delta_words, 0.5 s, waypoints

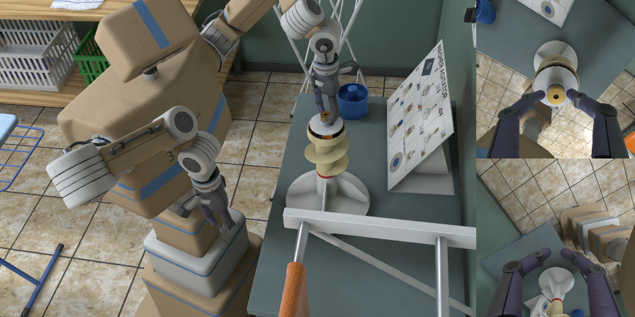R -170 979 733, 0 100 0, -70 0 71, 14, tips 0 -15 146, 0 15 147. L 107 952 1037, 0 100 0, 35 0 -94, 34, tips 0 26 146, 0 -25 146. Base. Camera 1325, -9 72 69, 99 13 0

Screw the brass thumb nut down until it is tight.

R near 1t500500500i500500500 L up 1 ccw 65 close 1t500499500i500500500 B500500500
